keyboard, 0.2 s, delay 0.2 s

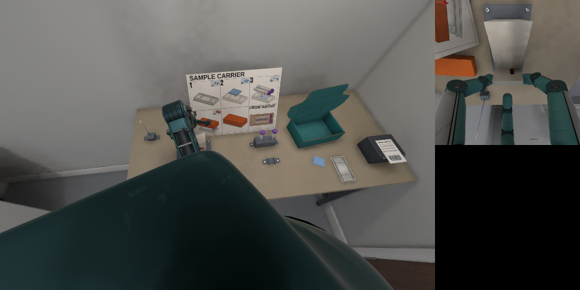R -153 639 401, -24 97 -3, -39 -13 -91, 44, tips 0 -35 152, 31 18 152, -17 10 148. Base. Head 64 60. Camera 1538, 0 87 50, 100 0 0

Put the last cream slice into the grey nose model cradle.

> f11 s1 x15
